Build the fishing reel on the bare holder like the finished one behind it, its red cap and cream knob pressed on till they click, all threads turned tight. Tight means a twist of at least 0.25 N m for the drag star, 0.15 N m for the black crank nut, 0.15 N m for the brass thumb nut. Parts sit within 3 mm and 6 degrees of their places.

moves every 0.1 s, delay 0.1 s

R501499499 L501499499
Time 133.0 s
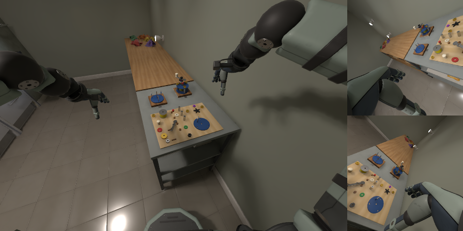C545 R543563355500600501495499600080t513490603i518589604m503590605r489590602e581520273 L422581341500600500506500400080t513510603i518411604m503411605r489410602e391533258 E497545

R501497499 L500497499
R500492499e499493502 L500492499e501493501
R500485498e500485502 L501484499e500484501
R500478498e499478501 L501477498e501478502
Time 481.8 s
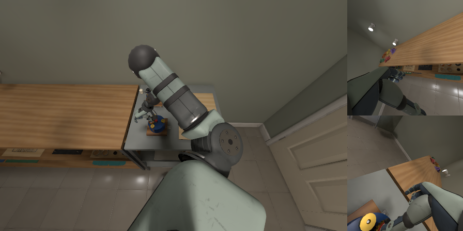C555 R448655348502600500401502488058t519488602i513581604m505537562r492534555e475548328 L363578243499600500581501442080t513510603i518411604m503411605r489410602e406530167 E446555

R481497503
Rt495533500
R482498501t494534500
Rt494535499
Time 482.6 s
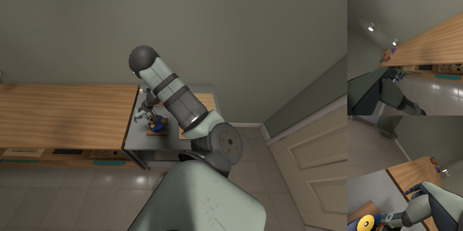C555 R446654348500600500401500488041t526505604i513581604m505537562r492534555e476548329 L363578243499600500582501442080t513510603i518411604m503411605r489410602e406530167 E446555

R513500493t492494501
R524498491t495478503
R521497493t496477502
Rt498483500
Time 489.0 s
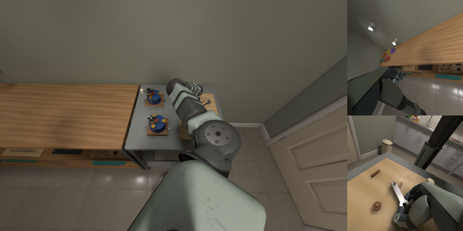C555 R549682360540590514490520403009t514523590i515553591m505536562r492534555e501588346 L364578242500600500581500442080t513510603i518411604m503411605r489410602e408530166 E446555

Rt500504499i500496499r500500497
Rm500500497
Rr500500498
Rm500500497r500500498
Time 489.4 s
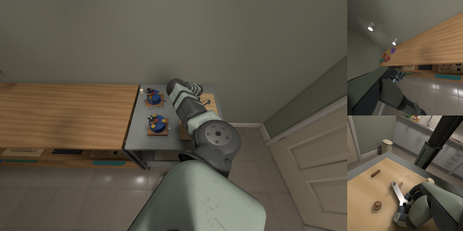C555 R549682361540590514490520403008t514524590i515552591m505537559r492534552e501588346 L364578242500600500581500442080t513510603i518411604m503411605r489410602e408530166 E446555

hold
R501500499
R501496499m500500499r500501499
R500489499500501500500m500501499
R493478499500504500500t500502499i500498499r500501498
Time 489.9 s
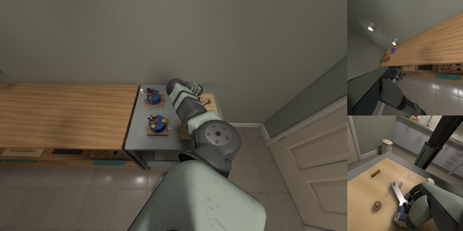C555 R549681360540590514490520403007t514524590i515552591m505537556r492534550e501588346 L364578242500600500581500442080t513510603i518411604m503411605r489410602e408530166 E446555

R485470497500509501500t500501499i500499500r500500499
R471468496500517502500m500500501r500500501
R459472495500525503500
R452475495501529503500
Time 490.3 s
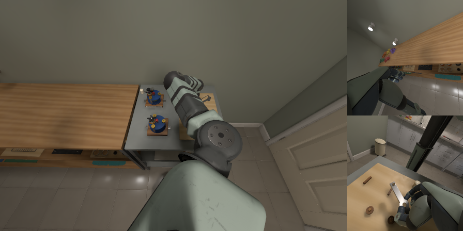C555 R542671360541591509476520405008t514524591i515553592m505537556r492535549e499578347 L364578242500600500582500442080t513510603i518411604m503411605r489410602e408530166 E446555

R450477495501531503500
R449478495501531503500
R449478495501531503500
R450478494502531502500
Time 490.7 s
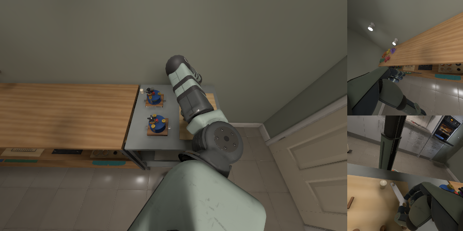C555 R522661357537593493438519424008t514524590i515553592m505537556r492535550e502563347 L364578242500600500581500442080t513510603i518411604m503411605r489410602e408530166 E446555

R450478494503531502500
R450478494503531502500
R449479494503531502500
R450482494503531502500
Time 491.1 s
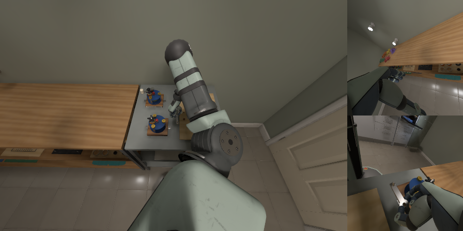C555 R500652355528594482410519459008t514524590i515553592m505537556r492535550e502549343 L364578242500600500582500442080t513510603i518411604m503411605r489410602e408530166 E446555

R450485494503531501500
R451490494503531501500
R451494494503530501500
R456499494503527500500
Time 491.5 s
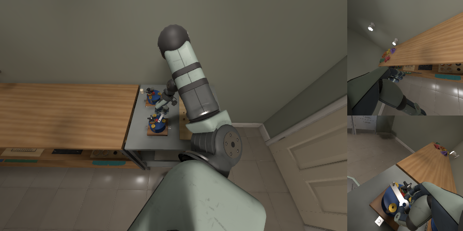C555 R478646353516596475402517503008t514524590i515553592m505537556r492535550e498538337 L364578242500600500582500442080t513510603i518411604m503411605r489410602e408530166 E446555

R464503495503523500500
R477507496502515500500
R489508498501507500500
R498506500
